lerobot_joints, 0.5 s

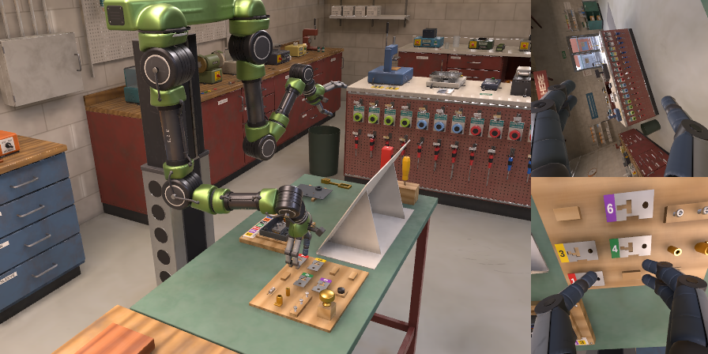R joints -10 -5 102 39 -89 102, 427 -89 943, 0 0 -100, 0 -100 0, 62, tips 0 -40 146, 12 39 146, -12 39 146. L joints 75 -1 142 0 -108 -23, 234 659 1267, 48 82 -32, -35 -15 -92, 120, tips 0 69 145, 12 -68 147, -12 -68 147. Torso joints 796. Base. Camera 1015 -1283 1760, -47 80 -38, 87 50 -3
{"right_j1.pos": -9.9, "right_j2.pos": -4.6, "right_j3.pos": 101.9, "right_j4.pos": 39.3, "right_j5.pos": -89.3, "right_j6.pos": 102.4, "right_grip.pos": 50, "right_thumb_x.pos": 0.0, "right_thumb_y.pos": -40.5, "right_thumb_z.pos": 145.6, "right_index_x.pos": 11.5, "right_index_y.pos": 39.1, "right_index_z.pos": 146.3, "right_middle_x.pos": -11.5, "right_middle_y.pos": 39.1, "right_middle_z.pos": 146.3, "left_j1.pos": 75.3, "left_j2.pos": -1.4, "left_j3.pos": 142.3, "left_j4.pos": 0.4, "left_j5.pos": -107.6, "left_j6.pos": -23.2, "left_grip.pos": 95, "left_thumb_x.pos": 0.0, "left_thumb_y.pos": 69.4, "left_thumb_z.pos": 145.4, "left_index_x.pos": 11.5, "left_index_y.pos": -68.0, "left_index_z.pos": 147.0, "left_middle_x.pos": -11.5, "left_middle_y.pos": -68.1, "left_middle_z.pos": 147.0, "t1.pos": 795.6, "forward.pos": 0.0, "left.pos": 0.0, "turn_left.pos": 0.0}

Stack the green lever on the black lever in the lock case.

{"right_j1.pos": -5.6, "right_j2.pos": -1.3, "right_j3.pos": 95.1, "right_j4.pos": 39.8, "right_j5.pos": -89.5, "right_j6.pos": 96.9, "right_grip.pos": 50, "right_thumb_x.pos": 0.0, "right_thumb_y.pos": -41.1, "right_thumb_z.pos": 145.6, "right_index_x.pos": 11.5, "right_index_y.pos": 38.7, "right_index_z.pos": 146.5, "right_middle_x.pos": -11.5, "right_middle_y.pos": 38.7, "right_middle_z.pos": 146.5, "left_j1.pos": 75.4, "left_j2.pos": -1.4, "left_j3.pos": 142.3, "left_j4.pos": 0.5, "left_j5.pos": -107.7, "left_j6.pos": -23.2, "left_grip.pos": 95, "left_thumb_x.pos": 0.0, "left_thumb_y.pos": 69.3, "left_thumb_z.pos": 145.4, "left_index_x.pos": 11.5, "left_index_y.pos": -67.8, "left_index_z.pos": 147.1, "left_middle_x.pos": -11.5, "left_middle_y.pos": -67.9, "left_middle_z.pos": 147.0, "t1.pos": 795.6, "forward.pos": 0.0, "left.pos": 0.0, "turn_left.pos": 0.0}
